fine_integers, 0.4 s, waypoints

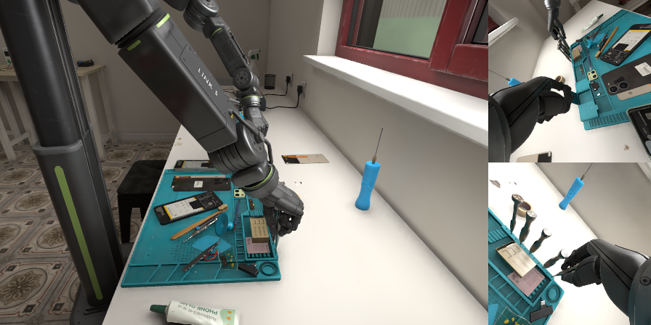R 366 -489 831, -7 0 -100, 100 -3 -7, 1, tips 11 33 105, 21 47 105, 5 46 105, -8 35 52, -18 34 46. L 421 -120 842, -6 0 -100, -13 99 1, 0, tips 28 -65 79, 24 -89 104, 5 -33 54, -8 -32 49, -18 -31 46. Base. Camera 189 -866 1180, 25 86 -45, 96 -26 2
36624,-48879,83108,-22195,-21522,779,103,1147,3266,10471,2057,4684,10530,519,4575,10487,-828,3458,5152,-1814,3387,4625,42079,-11957,84199,1948,-30792,-106,0,2769,-6517,7912,2361,-8915,10421,463,-3338,5369,-790,-3174,4938,-1823,-3130,4621,0,0,0

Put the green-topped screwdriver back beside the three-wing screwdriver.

36560,-48882,82566,-22074,-21528,823,0,1327,3828,10300,1951,4297,10414,517,4396,10407,-832,3458,5166,-1798,3438,4449,42090,-11968,84177,1933,-30793,-123,0,2774,-6530,7892,2399,-9231,10228,460,-3340,5360,-791,-3177,4930,-1807,-3134,4612,-21,-4,6
